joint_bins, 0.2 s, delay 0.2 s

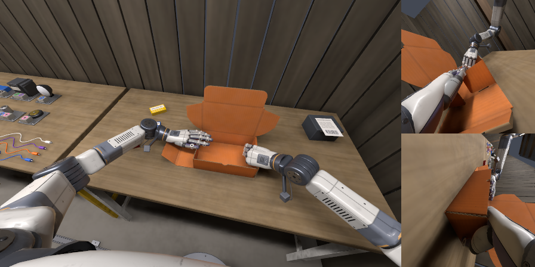R joints 26 49 -49 113 46 -36 -52, 536 -140 27, 70 -2 -71, 4 100 1, 6, tips 14 31 124, 20 51 124, 4 53 124, -12 59 121, -28 80 109. L joints 42 39 -56 70 133 -64 -91, 533 117 8, -4 -59 -81, -7 81 -58, 27, tips 47 -105 77, 26 -141 100, 4 -153 102, -18 -145 97, -40 -121 87. Torso joints 681. Base. Camera 123 14 592, 66 11 -74, 17 -99 0

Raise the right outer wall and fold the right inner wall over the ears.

128 127 127 126 129 130 127 1 128 127 128 128 129 129 128 128 128 128 128 128 128 128 128 128 128 128 127 128 128 128 78 129 128 126 128 128 128 128 128 128 128 128 128 128 126 127 128 128 128 128
